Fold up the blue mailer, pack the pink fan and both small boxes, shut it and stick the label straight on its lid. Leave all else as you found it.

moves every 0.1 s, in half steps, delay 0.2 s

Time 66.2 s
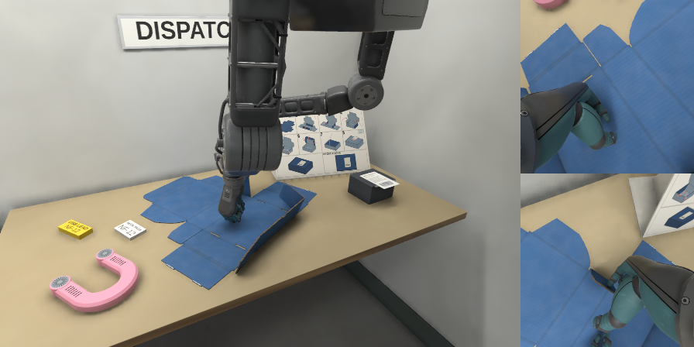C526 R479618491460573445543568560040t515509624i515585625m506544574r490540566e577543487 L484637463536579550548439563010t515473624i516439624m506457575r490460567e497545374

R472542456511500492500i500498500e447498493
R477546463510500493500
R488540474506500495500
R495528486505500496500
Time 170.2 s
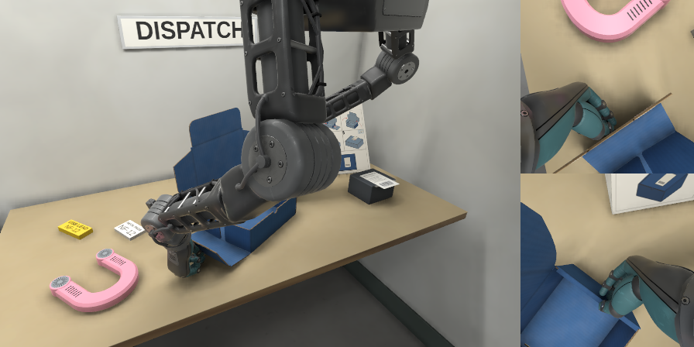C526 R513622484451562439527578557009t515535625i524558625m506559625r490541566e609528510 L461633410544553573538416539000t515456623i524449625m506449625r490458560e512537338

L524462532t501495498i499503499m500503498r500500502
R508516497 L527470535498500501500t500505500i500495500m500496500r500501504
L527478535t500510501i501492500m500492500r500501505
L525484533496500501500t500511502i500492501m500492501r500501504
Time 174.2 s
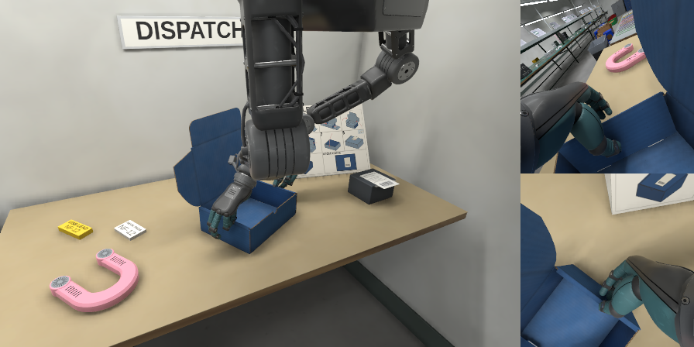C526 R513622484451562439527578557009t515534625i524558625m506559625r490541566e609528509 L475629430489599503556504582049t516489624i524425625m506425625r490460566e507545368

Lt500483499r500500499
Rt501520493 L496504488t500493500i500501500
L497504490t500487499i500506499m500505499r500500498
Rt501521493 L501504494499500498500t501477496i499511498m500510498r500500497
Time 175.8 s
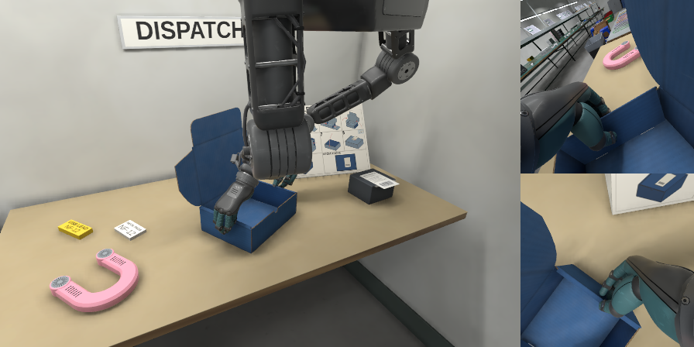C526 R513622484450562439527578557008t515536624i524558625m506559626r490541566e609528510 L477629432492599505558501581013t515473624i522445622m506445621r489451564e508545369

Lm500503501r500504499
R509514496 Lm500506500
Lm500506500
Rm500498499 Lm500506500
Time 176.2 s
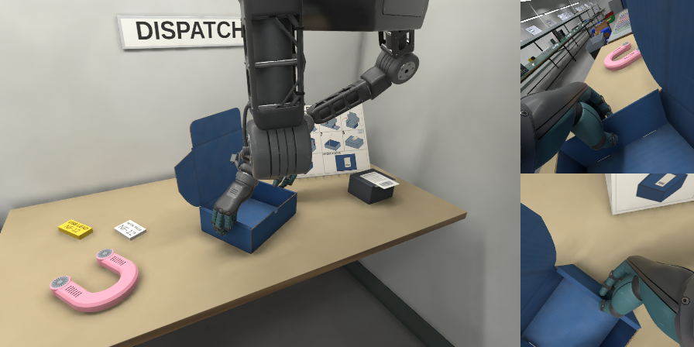C526 R513622484451562439527578557008t515536624i524558625m506559626r490541566e609527510 L477629431491599505558501582024t515478625i524435626m507441626r490457567e508545369

Rt500517494 Lt500492498i500503499m500501499
Lt502477494i499510497m499506496r501502498
Lt503464487i497516494m499511492r500501497
Lt505457482i497516494m498514491r500500496
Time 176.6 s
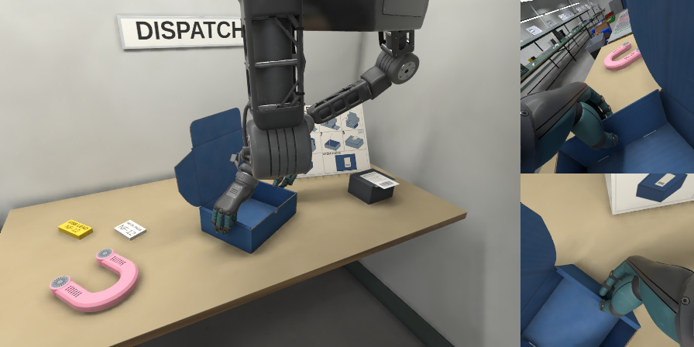C526 R513622484451562439527578557008t515536624i524558625m507559625r490541566e609528510 L477629432491599505558501582018t515476625i524439625m506448624r489457567e508545369

Rt500516494 Lt504460483m498513492
Rm499497499 Lm497514493r500501496
Li499507497m497514492r500500497
R506516495t500516495 Lt505463483m498515491r500500497
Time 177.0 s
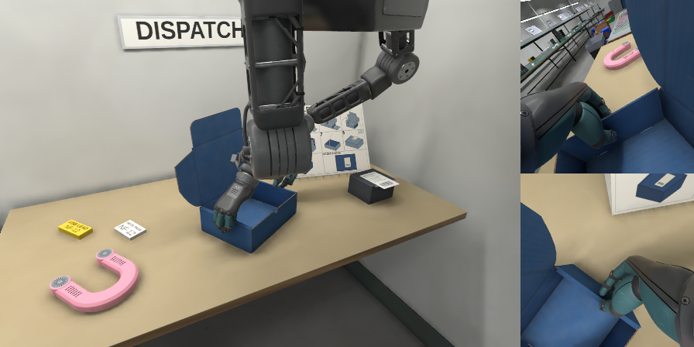C526 R513622484451562439527578557008t515536624i524558625m507559625r490541566e609528510 L477629432491599505558501582007t515471624i522448622m507449623r489454564e508545369

Rm500497499 Li499508496
Rt499516495 L504502505498498501500t505466485i499507497m499513493
L504502505495498504500t504470488i499506498m500512494r500501499
L504504505490498507500t503474490i499505498m499511494
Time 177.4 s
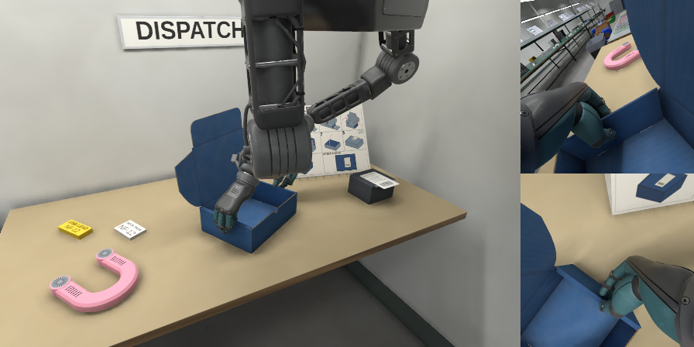C526 R513622484451562439527578557008t515535624i524558625m506559625r490541566e609528510 L477629432491599504557502582007t515470624i522448622m506448624r489454561e508545370

L504506505486496511500t502476491i499504498m497510495r500501499
L502508506482496513500t502477492m496511494e486500551
L504512505479496516500t503479493i500504499e475498557
L504514505479496516500i500503499e477496563
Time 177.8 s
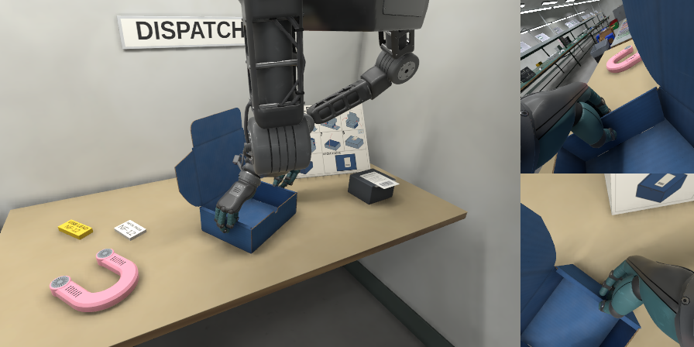C526 R513622484451562439527578557008t515535624i524558625m506558625r490541566e609528510 L477629432485599496556512582007t515469624i522447622m506447624r489454560e507545377

Rt499516495 L504516505481496517500t503478493m501509497r501501499e482492569
Rm501498500 L504518505482496516500i500502500e487488572
L504518505485494514500e494486568
R507514492 L503518500490496510500e497488555
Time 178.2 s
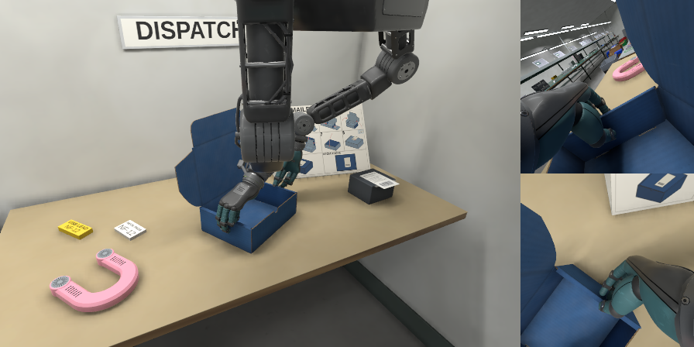C526 R513622485451562439527578557008t515535624i524558625m506558625r490541566e609528510 L477630432476595481553529579006t514469624i522448622m504449624r489453560e502543388

L502516499496496508500t503478493e499490538
Lt503479493e502494526
Lm500509495
Rm499499499
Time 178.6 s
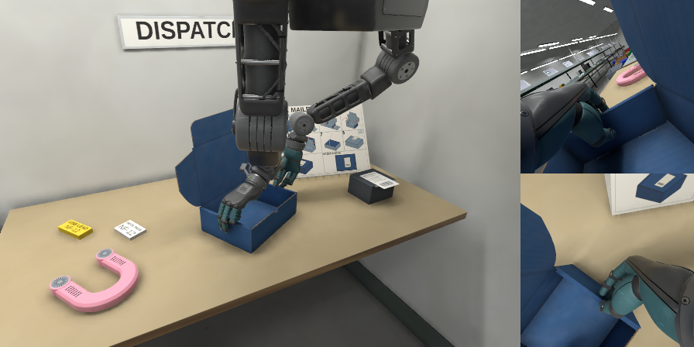C526 R513622485451562439527578557008t515535624i524558625m507558625r490541566e609527510 L477630433473593475551536578006t514469624i523447623m505448625r489453560e502542392

Lt502485496i499502499m500507497r500501499
R507510492 L500512497t501496499i500501500m500502499r500501500
R508504494 L500508497t500501500i500499500m500499500r500500501e494498509
R508496497 L500504497502498503500t500503500i500497500m500497500r501500500e488500501
R506490498 L499498496t500505500i500494500m499494500r500501500e487502492
R503484500t499511496m500497499 L499492496504500502500t501508499i501488501m500484499r500503502e488502487
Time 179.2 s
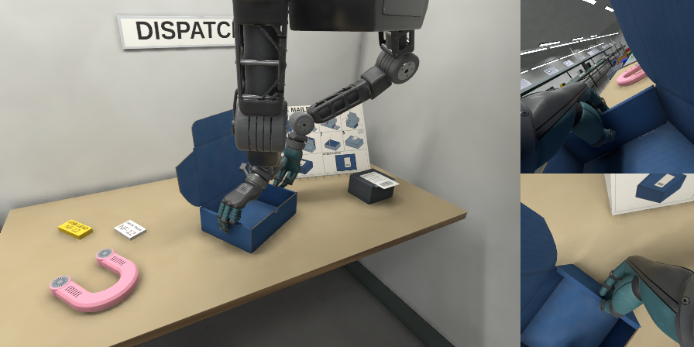C526 R514622484451562439527577557006t515538624i524558625m506560625r490541566e609527510 L477630433473593475551536578009t514470625i523446624m505447626r489453560e500543391

R505476506t499504498 L499482498506500501500t501505500i501491502m500488500r500505504e486502478
R513458520504498499500t500493502m500499500 L500458500511500494500t501513500i501482501m501481500r500504504e486506448
R525444533506494498500t501485503i500503500m500503500 L502434499516502488500t500501500i500492501m501492501e509510420
R530450530514488495500t501474503i500515500m500515500 L496430485518508484500t500510500i500486500m501487500r500501502e517506404
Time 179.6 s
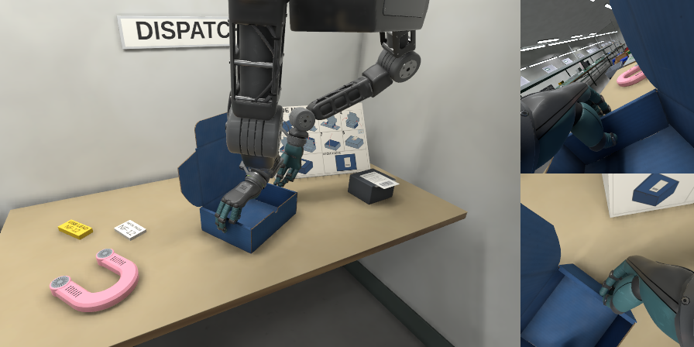C526 R515617485452563439528577558000t514548620i524558625m506558625r490541566e612524513 L477626432473594479551533580029t515478624i524434625m505433625r490457563e497544385

R529466525522482493500t501467502i500524500m500523500 L491436474516516485500t500519500i500480500m501481500r500501501
R525480516527478492500t500463501i500534500m500533501 L484452462515524486500t501529499i500473500m500470500e486494403
R524488515527476492500t500467499i500533499m500532501 L484472457510528487500t501523498i499479499e490490404
R524492512527476492500t500479499m500525500 L485486451508532487500t500512498e487484410
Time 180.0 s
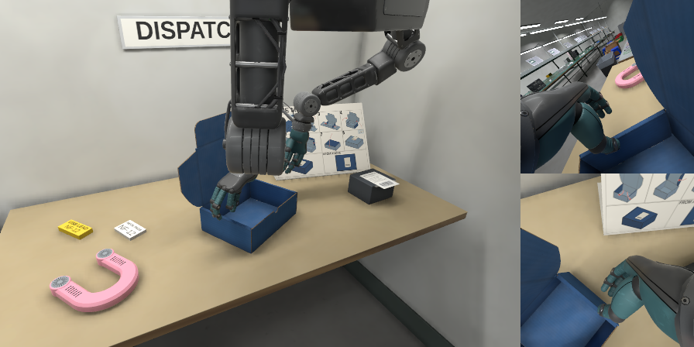C526 R522607492462574445523565572056t515511625i524583626m506581626r490541566e616517518 L476611428484599495563514577079t515500625i524406626m506406626r490459566e497544363

R524494512528476491500t500488499m500513499 L484490452506532488500i500496499m500497499e473476412
R522494509528476491500t500495499i500502499 L482490451506532488500
R522494509528476491500 L484490452506532488500
R524494509528476491500 L484490452506532488500
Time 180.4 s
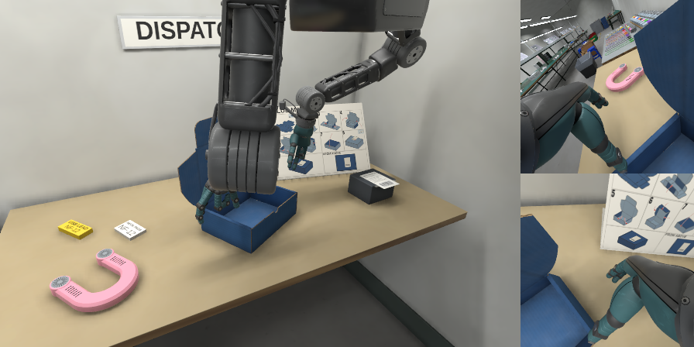C526 R528606495477587456512547587096t515489623i524605624m506606625r490541566e616516519 L473608418494600503580503560096t515512623i524396625m506394625r490459566e492539344

R523494510530476493500 L483490455509530488500
R523494510528478494500 L484490452509530488500
R524494509527478492500 L484490452506532488500
R520496507522482493500 L487492462504526489500
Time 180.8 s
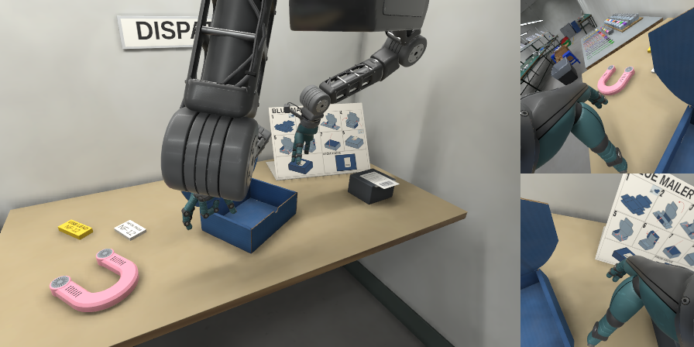C526 R533605498487595471500529596096t515488623i524606624m506606625r490541566e617515519 L470606410503600509590494542096t515512623i524394624m506394625r490459566e483529327

R514496505516486495500 L491494474504518492500
R508498504509492496500 L496496488e477476483
L499500496502502499500
hold
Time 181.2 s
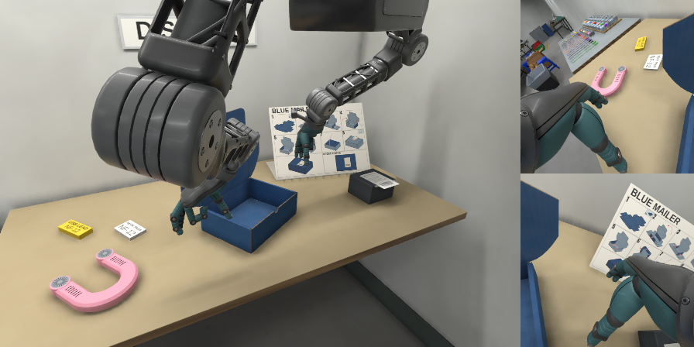C526 R537604500495599484488515598096t515488623i524606624m506606625r490541566e617515519 L468604402511599511596486525096t515512623i524394624m506394625r490459566e476520319

hold
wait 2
L498500501
L497500502
hold
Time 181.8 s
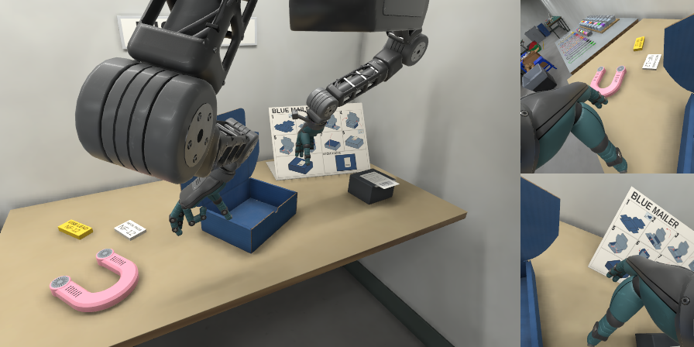C526 R537604500495599485488514598096t515488623i524606624m506606625r490541566e617515519 L468604402512599511596486525096t515512623i524394624m506394625r490459566e476519319

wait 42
Lr500500501
Li499500500r500502508
Li498500500m499500500r499496532
Li497500500m498500500r498465552
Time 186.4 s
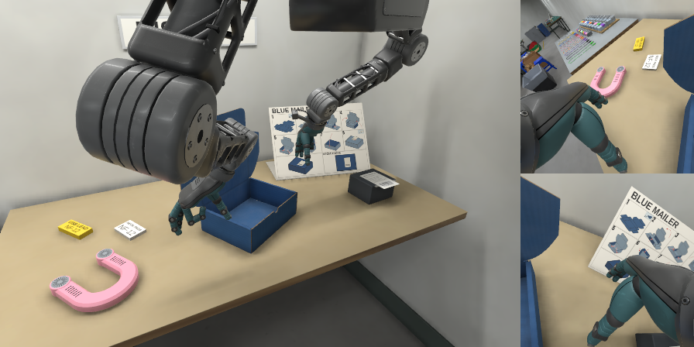C526 R537604500495599485488514598096t515488623i524606624m506606625r490541566e617515519 L468604402512599511596486525096t515512623i524394624m506394625r490460566e476520319

Li498500500r499435544
Lr499440521
Lr498471502
Lr499489498
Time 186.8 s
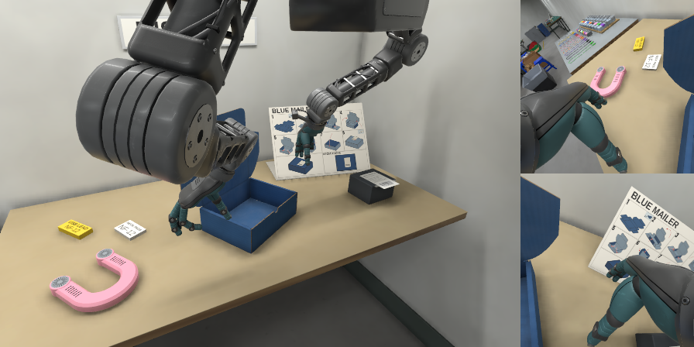C526 R537604500495599485488514598096t515488623i524606624m506606625r490541566e617515519 L468604402512599511596486525096t515512623i521394624m504394625r489414623e476520319

hold
hold
R500492500 L514492489
R500484500 L530484477
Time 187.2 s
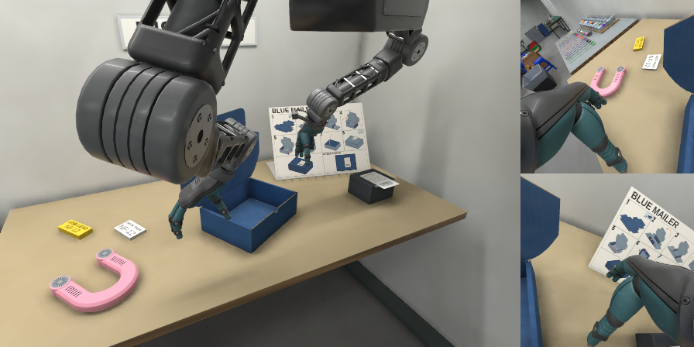C526 R537604500495599485488514598096t515488623i524606624m506606625r490541566e617515519 L468604402512599511596486525096t515512623i521394624m504394625r487394621e475520319

R502476499 L546476465
R502470499 L556470458
R500466500 L560466454
R500466500e501484514 L562466453500502500500
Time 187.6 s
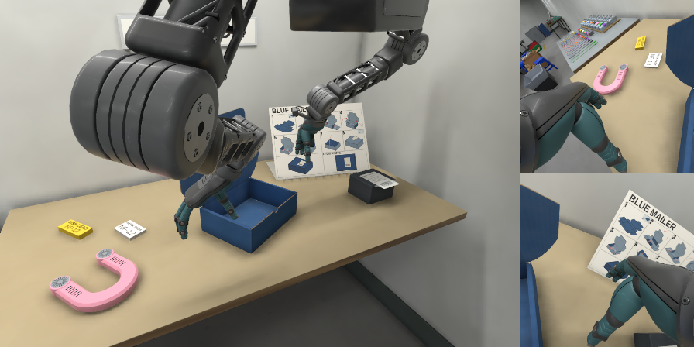C526 R537600500495599485488514598096t515488623i524606624m506606625r490541566e618513520 L475600397512599511596486525096t515512623i521394624m504394625r487393621e477515314

R500466500 L560466454
R500466500 L560468454e503468478
R500466500 L562468453e504470479
R500466500 L562466456e507472480
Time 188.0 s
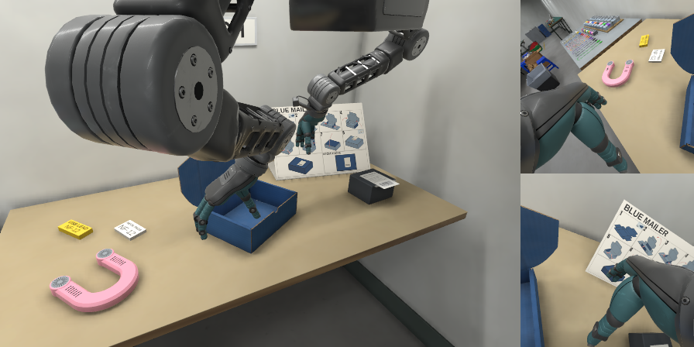C526 R537592500495599485488514598096t515488623i524606624m506606625r490541566e619510523 L488592387512599511596486525096t515512623i521394624m504394625r487393621e479507307

R500466500 L560466454e510470480
R500468500 L559468455e509472483
R500474500 L548476464
R500482500 L533484477
